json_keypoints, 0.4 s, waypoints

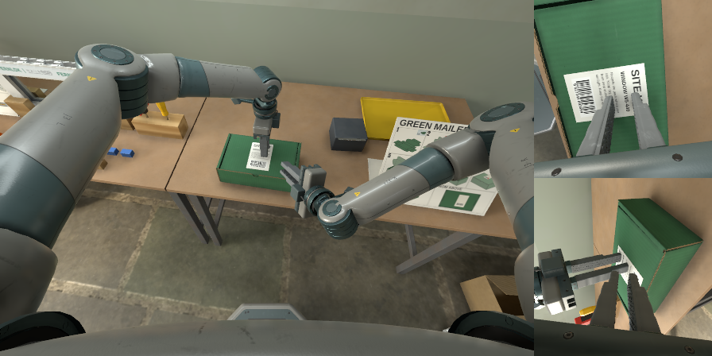R 556 -57 147, 82 37 -43, -49 8 -87, 14. L 676 6 92, 0 0 -100, 99 -16 0, 26. Base. Head 0 56. Camera 125 0 740, 56 0 -83, 0 -100 0
{"right": {"points": [456.9, -101.0, 198.7, 564.1, -58.5, 161.4, 547.2, -55.7, 131.7]}, "left": {"points": [676.1, 5.4, 212.0, 699.2, 2.1, 92.1, 653.7, 9.6, 92.0]}, "base": [0.0, 0.0, 0.000], "head": [-0.001, 0.978]}

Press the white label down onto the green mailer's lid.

{"right": {"points": [458.7, -101.3, 197.3, 565.8, -58.8, 159.7, 548.9, -56.0, 130.2]}, "left": {"points": [644.8, 10.5, 219.9, 666.8, 7.3, 99.7, 620.7, 14.5, 100.1]}, "base": [0.2, -0.3, -0.001], "head": [-0.001, 0.977]}
